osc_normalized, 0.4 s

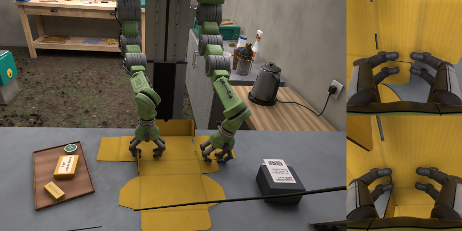R 600 -92 1, 6 0 -100, -1 100 0, 45, tips 18 -31 130, 18 30 130, -18 31 130, -18 -31 131. L 626 175 4, -13 -17 -98, -6 98 -17, 20, tips 18 18 131, 18 -18 130, -18 -18 131, -18 20 131. Base. Camera 1347 -79 674, -84 9 -54, 7 100 6

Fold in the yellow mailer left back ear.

[0.002, 0.001, -0.002, 0.000, 0.000, 0.000, -0.18, 0.000, 0.000, 0.000, 0.000, 0.000, 0.000, 0.000, 0.000, 0.000, 0.000, 0.000, 0.000, 0.002, -0.027, 0.118, 0.000, 0.000, 0.000, 0.69, 0.000, 0.000, 0.000, 0.000, 0.000, 0.000, 0.000, 0.000, 0.000, 0.000, -0.008, -0.003, 0.000, 0.000, 0.000]
